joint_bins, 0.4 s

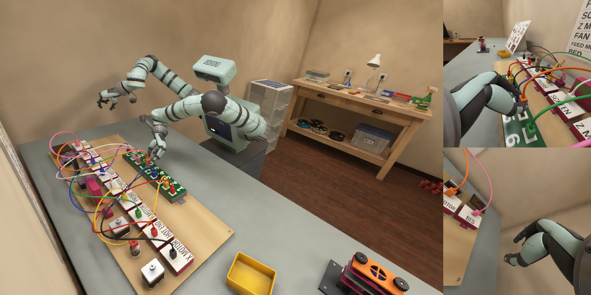R joints 158 84 -122 117 -150 108 -138, 579 -347 181, 10 -42 -90, 87 -40 28, 18, tips 12 18 105, 13 60 105, 6 37 62. L joints 144 24 -110 94 -139 128 -26, 583 24 88, 72 6 -69, 7 -100 -2, 5, tips 13 -26 104, 13 -50 105, 6 -38 53. Torso joints 88. Base. Camera 910 631 565, -67 -53 -51, -67 74 12

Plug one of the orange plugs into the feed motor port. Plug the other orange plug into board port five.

128 128 128 128 128 128 128 56 128 128 128 128 128 128 128 128 128 128 126 126 128 127 127 127 0 128 128 128 128 128 128 128 128 128 128 128 128 128
